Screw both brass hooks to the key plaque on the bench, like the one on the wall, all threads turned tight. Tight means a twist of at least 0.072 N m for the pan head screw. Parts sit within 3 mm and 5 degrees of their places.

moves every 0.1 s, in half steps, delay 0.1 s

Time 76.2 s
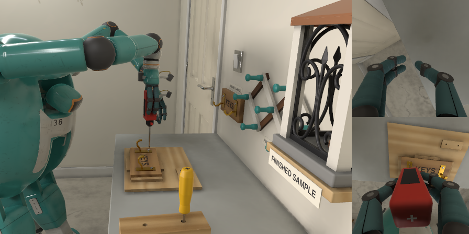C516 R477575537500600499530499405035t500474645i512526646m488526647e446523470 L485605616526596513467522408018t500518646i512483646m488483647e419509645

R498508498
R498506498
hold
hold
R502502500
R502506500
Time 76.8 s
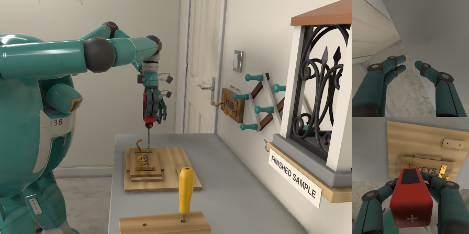C516 R477576537500600499530499405035t500474645i512526646m488526647e447524470 L485605616526596513467521408018t500518646i512483646m488483647e419509645

R500508500
R498510500500500500500
R500512500
hold
hold
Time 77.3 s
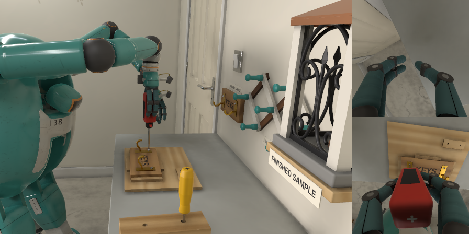C516 R477577537500600500530500405035t500474645i512526646m488526646e447524470 L485605616526596513467522408018t500518646i512483646m488483647e419509645

hold
hold
hold
R500512500500502500500
hold
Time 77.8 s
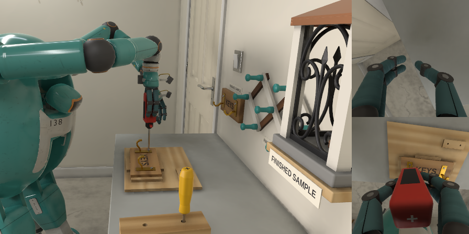C516 R477577537500600500530500405035t500474645i512526646m488526646e447524470 L485605616526596513467522408018t500518646i512483646m488483647e419509645

R500510500
hold
hold
R500512500
hold
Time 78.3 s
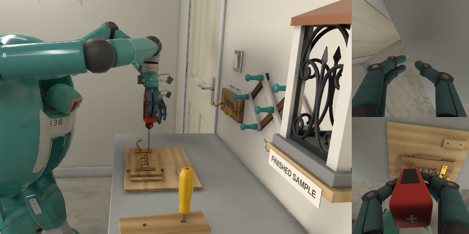C516 R477577537500600500529500404035t500474645i512526646m488526646e447524470 L485605616526596513467522408018t500518646i512483646m488483647e419509645

hold
hold
hold
R498512500
R498512500500502500500
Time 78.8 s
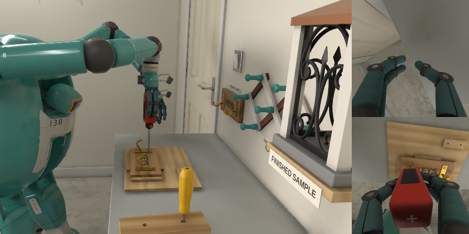C516 R477577537500600500529500404035t500474645i512526646m488526646e447524469 L485605616526596513467522408018t500518646i512483646m488483647e419509645

hold
hold
hold
R500512500
hold
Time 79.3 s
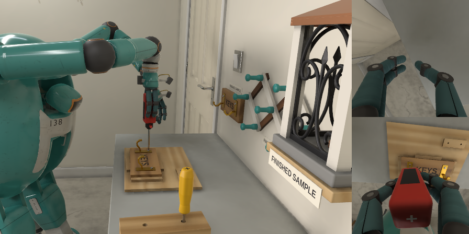C516 R477577537500600500529500404035t500474645i512526646m488526646e447524469 L485605616526596513467522408018t500518646i512483646m488483647e419509645

hold
R500512500
hold
R500512500
R500512500498502500500
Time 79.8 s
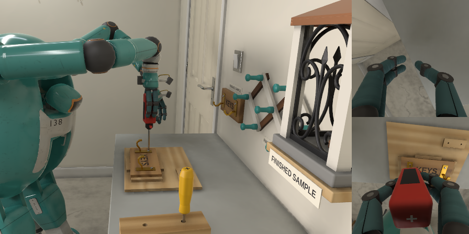C516 R477577537500600500529500404035t500474645i512526646m488526646e447524469 L485605616526596513467522408018t500518646i512483646m488483647e419509645

hold
R500512500
hold
hold
R500512498
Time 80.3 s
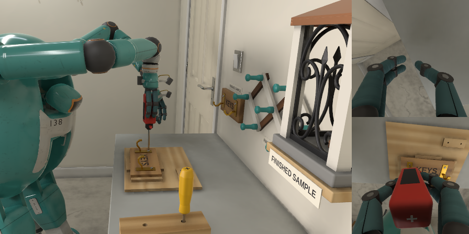C516 R477578537500600499528499404035t500474645i512526646m488526646e447524470 L485605616526596513467522408018t500518646i512483646m488483647e419509645

hold
hold
R502512500500502502500
hold
hold
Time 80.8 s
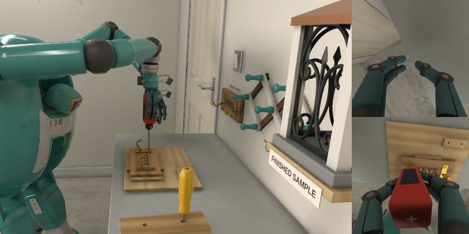C516 R477578537500600500529500404035t500474645i512526646m488527646e447525470 L485605616526596513467522408018t500518646i512483646m488483647e419509645

R502498500500500500500
hold
hold
R500500500
hold
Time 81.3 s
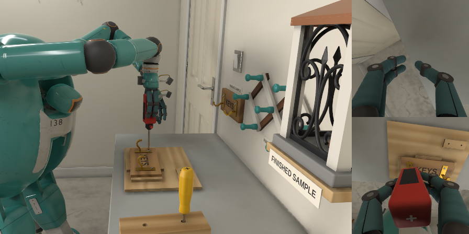C516 R477578537500600500531500405035t500474645i512526646m488527646e447525469 L485605616526596513467521408018t500518646i512483646m488483647e419509645

R500500500500500500500
R500500500500488500500
R500500500500482500500
R500496500500488500500
R500488500
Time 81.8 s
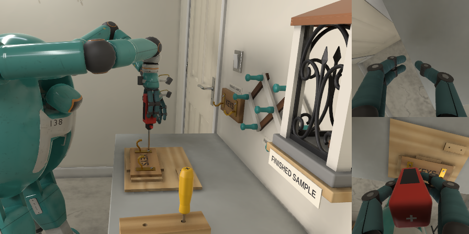C516 R477578537500600500539500408035t500474645i512526646m488526646e447524469 L485605616526596513467522408018t500518646i512483646m488483647e419509645

R500466500
R499446492
R500434470500502500500
R499442442500502498500
R497466408502504494500
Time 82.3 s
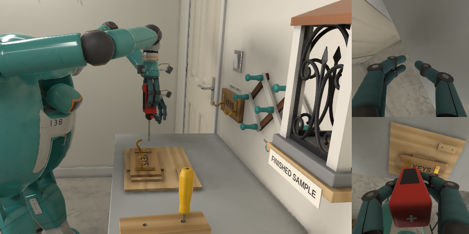C516 R477566533501600500539499408035t500473645i512526646m488526646e446519467 L485605616526596513467521408018t500518646i512483646m488483647e419509645

R493490384501504490500
R488500377501504488500
R484500379501504486500
R484502379503506484500
R484502379503506486500
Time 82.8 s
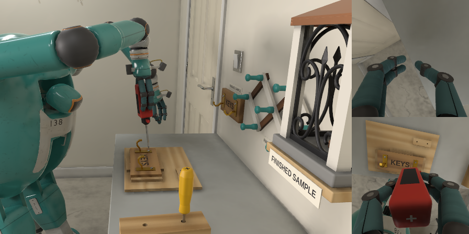C516 R474563501513599501535496407035t500473645i512526646m488526646e444517435 L485605616526596513467521408018t500518646i512483646m488483647e419509645

R486502379501506488500
R492502380501506492500
R498500380502504496500
R504498379500506500500
R513496383498506506500
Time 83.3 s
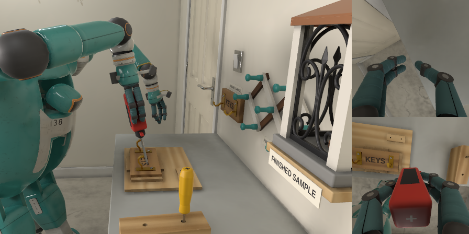C516 R473564468522598502530496405035t500474645i512526646m488526646e427520404 L485605616526596513467521408018t500518646i512483646m488483647e419509645

R521496384499506512500
R527494383499506516500
R529494383499506516500
R529496383497506516500
R529496385497504516500
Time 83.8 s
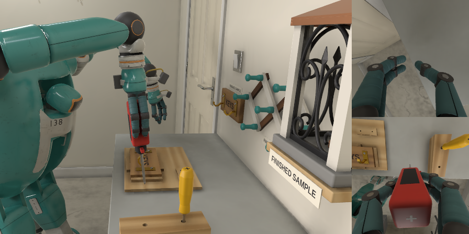C516 R479563435510599501525499403035t500474645i512526646m488526646e414521392 L485605616526596513467521408018t500518646i512483646m488483647e419509645

R526496396497504514500
R519496406497504510500
R513496419498502506500
R509500433498502504500
R504512455
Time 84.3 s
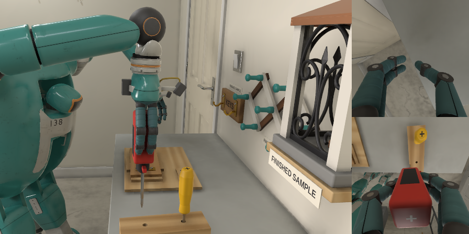C516 R484563409500600500522500402035t500474645i512526646m488526646e414521392 L485605616526596513467522408018t500518646i512483646m488483647e419509645

R502520476
R501512490
hold
hold
hold
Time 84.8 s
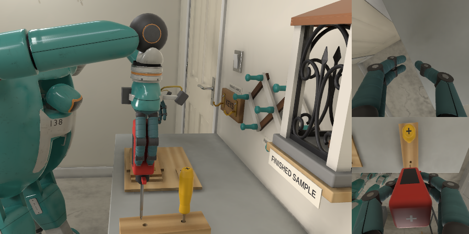C516 R485566404499600499521500402035t500474645i512526646m488526646e413523391 L485605616526596513467522408018t500518646i512483646m488483647e419509645

R508506497500500498500
R514514495
R510516495
R504516500502498498500
R500516502
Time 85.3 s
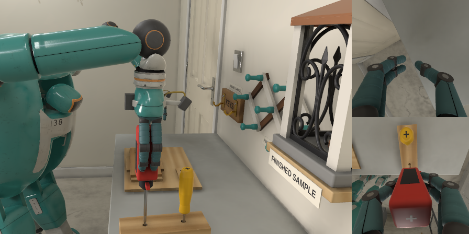C516 R487569403500600499521499402035t500474645i512526646m488526646e414524392 L485605616526596513467522408018t500518646i512483646m488483647e419509645

R498516500500500500500
R500510500
hold
R500504500
hold
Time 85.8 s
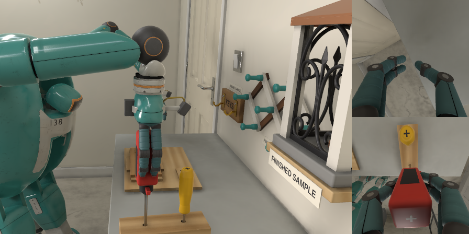C516 R487571403501600500522500402035t500474645i512526646m488526646e414525391 L485605616526596513467521408018t500518646i512483646m488483647e419509645

R500502500
R500492500
R500474500
R498470500500500500500
R498478500
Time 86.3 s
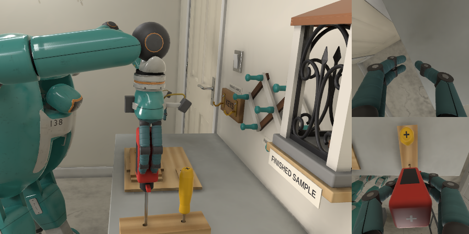C516 R487569403501600500522500402035t500473645i512526646m488526646e414525391 L485605616526596513467522408018t500518646i512483646m488483647e419509645

R500488500
R500494500
hold
hold
R500500500
R502504500
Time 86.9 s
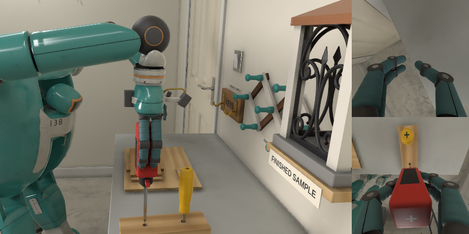C516 R487567403500600500522500402035t500473645i512526646m488526646e414523392 L485605616526596513467522408018t500518646i512483646m488483647e419509645

R502510500
R500514500
R498518500
R498518500
R500510500
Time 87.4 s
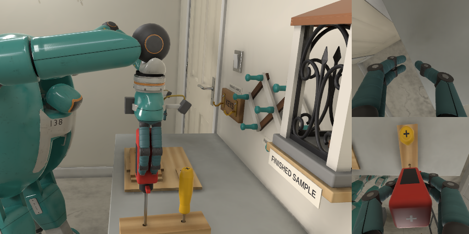C516 R487571403500600500522500402035t500473645i512526646m488526646e414525391 L485605616526596513467522408018t500518646i512483646m488483647e419509645

R500502500
R500498500500498500500
hold
hold
R500518500
